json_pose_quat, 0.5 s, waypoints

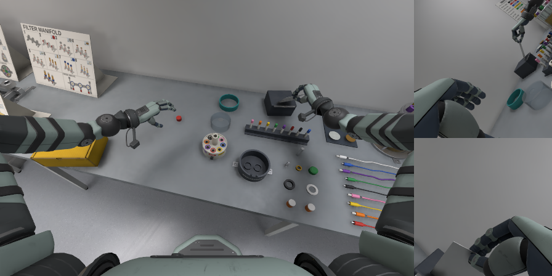R 681 -363 974, 63 22 -75, 77 -1 64, 0, tips 13 32 103, 19 41 104, 5 44 104, -9 36 47. L 572 153 963, 38 -47 -80, -50 62 -61, 69, tips 13 1 104, 18 -80 105, 3 -80 105, -11 -80 102. Base. Head 0 55. Camera 127 0 1465, 57 0 -82, 0 -100 0
{"right": {"position": [0.681, -0.363, 0.974], "rotation": [0.163, 0.638, 0.683, 0.317], "gripper": 0.000, "thumb": [0.013, 0.032, 0.103], "index": [0.019, 0.041, 0.104], "middle": [0.005, 0.044, 0.104], "ring": [-0.009, 0.036, 0.047]}, "left": {"position": [0.572, 0.153, 0.963], "rotation": [0.107, -0.315, 0.894, -0.301], "gripper": 0.069, "thumb": [0.013, 0.001, 0.104], "index": [0.018, -0.080, 0.105], "middle": [0.003, -0.080, 0.105], "ring": [-0.011, -0.080, 0.102]}, "base": [0.000, 0.000, 0.000], "head": [0.000, 0.960]}

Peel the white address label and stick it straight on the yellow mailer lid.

{"right": {"position": [0.676, -0.362, 0.995], "rotation": [0.162, 0.636, 0.685, 0.316], "thumb": [0.013, 0.036, 0.102], "index": [0.019, 0.039, 0.103], "middle": [0.005, 0.043, 0.104]}, "left": {"position": [0.573, 0.153, 0.962], "thumb": [0.013, 0.002, 0.104]}, "head": [0.000, 0.958]}
